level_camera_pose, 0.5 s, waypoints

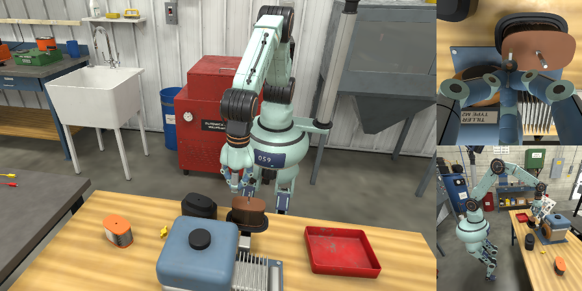R 54 497 606, 1 100 2, 76 1 -64, 0, tips 0 -9 147, 6 3 146, -5 2 146. Base. Camera 740, 0 51 86, 100 -1 0
R514624402501600502576501436000t500500500i500500500m500500500 B500500500

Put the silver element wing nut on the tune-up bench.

R472640418500600502546502411000t500510494i486493491m513493492
